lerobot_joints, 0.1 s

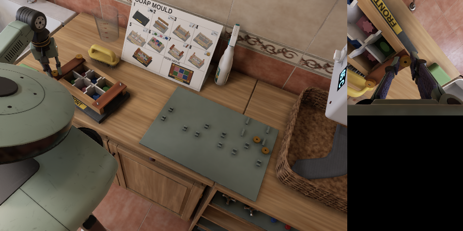R joints -115 107 73 100 70 103 138, 450 415 101, 0 0 -100, -79 61 0, 25. Torso joints 602. Base. Camera 71 -371 911, 50 27 -82, 56 -82 7
{"j1.pos": -114.9, "j2.pos": 106.9, "j3.pos": 73.1, "j4.pos": 100.3, "j5.pos": 69.7, "j6.pos": 102.9, "j7.pos": 137.6, "grip.pos": 21, "t1.pos": 602.5, "forward.pos": 0.0, "left.pos": 0.0, "turn_left.pos": 0.0}

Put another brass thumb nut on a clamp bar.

{"j1.pos": -114.0, "j2.pos": 104.2, "j3.pos": 71.0, "j4.pos": 100.3, "j5.pos": 71.9, "j6.pos": 105.5, "j7.pos": 161.7, "grip.pos": 30, "t1.pos": 602.2, "forward.pos": 0.0, "left.pos": 0.0, "turn_left.pos": 0.0}
